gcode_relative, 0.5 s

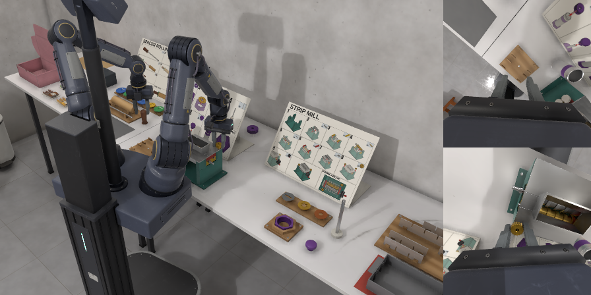R 388 -197 148, 0 0 -100, -20 98 0, 27. L 382 200 197, 0 -1 -100, 47 -88 1, 40. Base. Camera -879 -945 1148, 71 41 -57, 50 -87 0

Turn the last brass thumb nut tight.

T1 G91 G1 X0.1 Y-0.4 Z-0.1 A0.3 B0.1 C-0.4 S39.9
